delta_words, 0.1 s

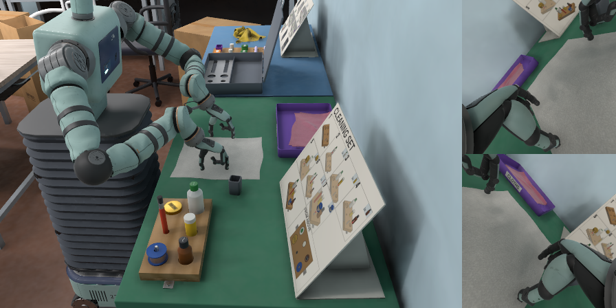R -82 736 1064, -1 100 0, 100 1 0, 43, tips 13 1 104, 13 77 106, 6 36 62. L -62 735 1259, -1 100 0, -98 -1 20, 43, tips 13 -2 104, 13 -77 105, 5 -37 62. Base. Camera 763, -2 54 84, 100 4 0

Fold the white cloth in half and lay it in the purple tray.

R left 1 down 9 close 1t500500500i500500500m500500500 L down 9 near 1 cw 1 tipright 1t500500500i500500500m500500500 B500500500
